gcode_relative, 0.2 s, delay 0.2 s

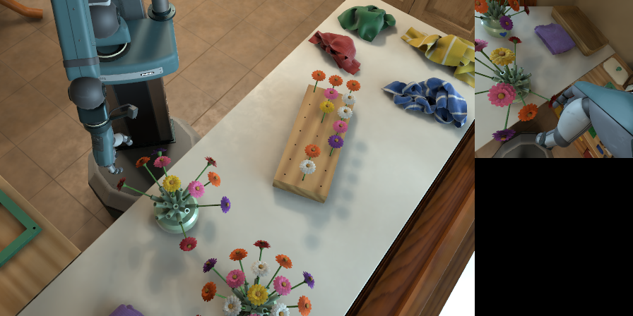R 441 24 199, -31 33 -89, 79 -44 -44, 40, tips 15 9 124, 15 84 125, 6 43 74. Base. Camera 1047 192 1177, -49 11 -87, 18 98 3

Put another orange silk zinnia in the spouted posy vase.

G91 G1 X-19.6 Y48.2 Z11.0 A-1.5 B-3.0 C13.4 S39.4
